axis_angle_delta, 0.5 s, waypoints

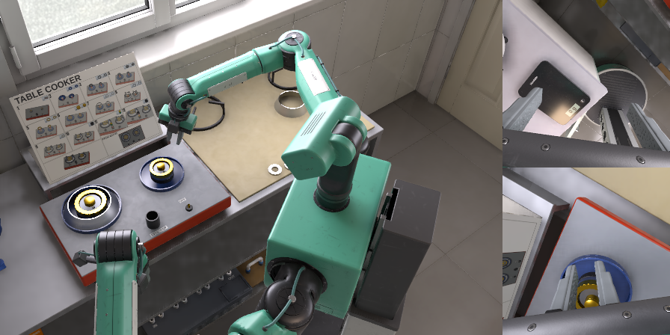R 626 -314 161, 21 1 -98, -97 -9 -21, 23. L 406 311 322, 0 0 -100, 0 -100 0, 110. Base. Camera -18 764 1428, 22 -63 -75, -93 -36 3

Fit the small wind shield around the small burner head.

right position: -10.7 -16.7 -2.5; rotation: -0.08 1.00 -0.03 12.4
left position: 0.0 0.0 0.0
base: 0.0 0.0 0.0
